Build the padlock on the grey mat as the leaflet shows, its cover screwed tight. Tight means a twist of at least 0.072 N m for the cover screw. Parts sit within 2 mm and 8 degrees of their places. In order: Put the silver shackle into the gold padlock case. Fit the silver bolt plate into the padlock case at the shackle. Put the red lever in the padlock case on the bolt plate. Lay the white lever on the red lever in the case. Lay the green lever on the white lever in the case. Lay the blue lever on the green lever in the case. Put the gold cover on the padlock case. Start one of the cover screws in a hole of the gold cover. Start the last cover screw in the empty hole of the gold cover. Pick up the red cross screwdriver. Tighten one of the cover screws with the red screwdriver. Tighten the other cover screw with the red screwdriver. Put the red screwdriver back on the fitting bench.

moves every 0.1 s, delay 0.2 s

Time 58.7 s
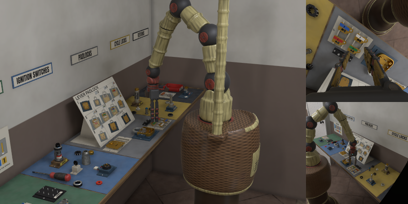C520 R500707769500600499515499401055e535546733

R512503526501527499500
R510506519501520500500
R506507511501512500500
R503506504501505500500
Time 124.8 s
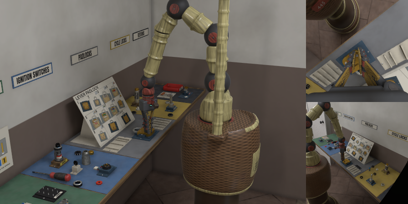C520 R492710727500600500417500445008e531545710

R499499500500540500500
R498499500500551500500
R498499500500556500500
R497498501500555500505
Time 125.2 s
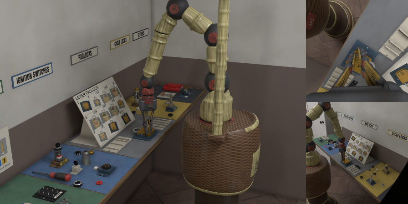C520 R491710726500600500401500487008e530545710

R498498501500545500500
R499498501500532500500
R500498501500517500500
hold
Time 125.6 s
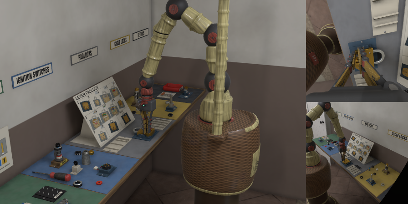C520 R490710727500600500417500556008e530545710

hold
hold
hold
hold
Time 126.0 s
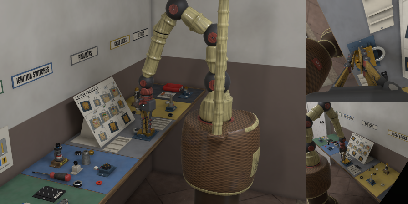C520 R490710727500600500423500563013e530545710

R501491500
R501482500
R499471498500499500500
R496464493500497500527
R486465483500491500500
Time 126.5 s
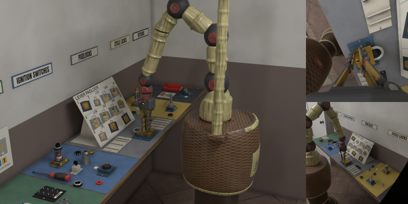C520 R490706727500600500423500563013e532543709

R477472472500486500500
R470484465500482499500
R467495461499480499500
R467500460499480500500
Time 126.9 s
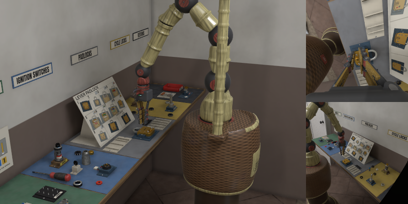C520 R484692719499600501416499554013e540536702

R467500460499480501500
R468499460499480500500
R468499460499480500500
R467499460498480501500
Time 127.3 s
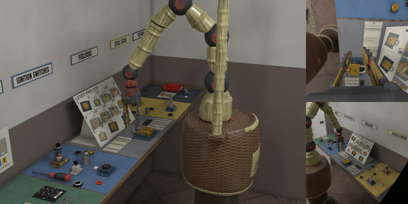C520 R469691702500600501404500527040e532539695

R467500460498480501500
R467499460499480500500
R467499460499480500500
R467500460499480501500
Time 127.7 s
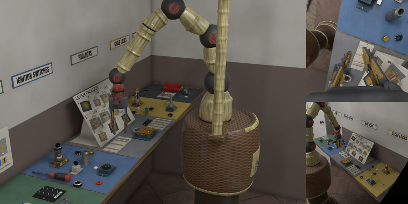C520 R455691684500600501400500497040e523543687

R467500460499480501500
R467499460499480501500
R467499460499480501500
R467499461499480501500
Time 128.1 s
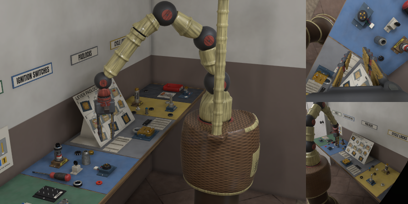C520 R440691666501600501405501468040e514549679

R467499461499480500500
R467499460499480500500
R468499460499480501500
R468499461499480501500
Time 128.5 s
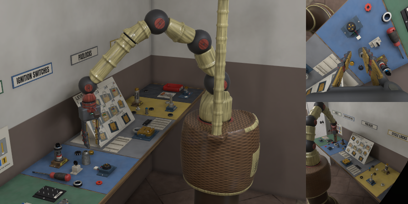C520 R425691649501600501419501441040e505557670

R468498461499481501500
R468500461499481501500
R469504462499481501500
R475514469499484501500
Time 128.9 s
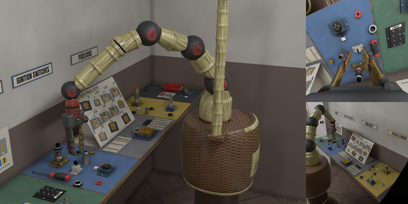C520 R411691631501600501441501419040e496568660

R482524478499489501500
R490527488499494501500
R497524495499497501500
R501517499
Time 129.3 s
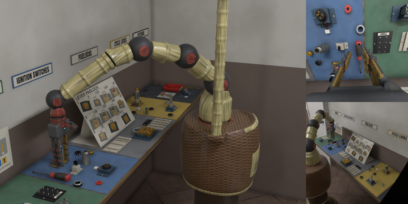C520 R399698617501600501461501408040e487584653

R502511501500500501500
R501504501
hold
hold
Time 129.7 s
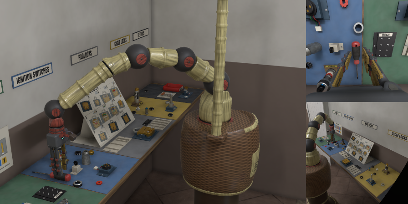C520 R397706615500600500464500407040e485590651

R502498501
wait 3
R502497501
hold
hold
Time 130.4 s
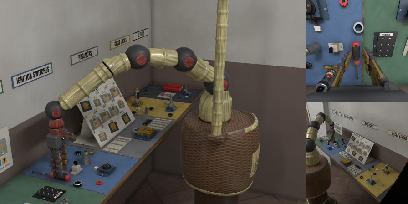C520 R397707615500600500464500407040e485590651

R502498500
hold
R501501502
R499505505
R498511506
R499515503
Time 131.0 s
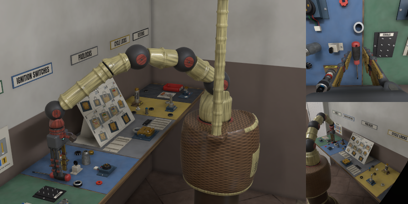C520 R397708616500600500464500407040e485590651

R501516501
R502511500
R503505501
R502500501
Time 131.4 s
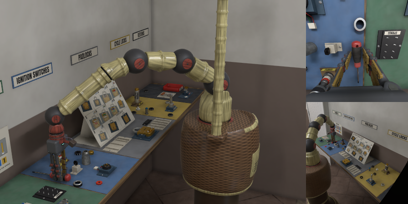C520 R396715617500600500464500407040e483595651

hold
R502498500500500500460
hold
hold
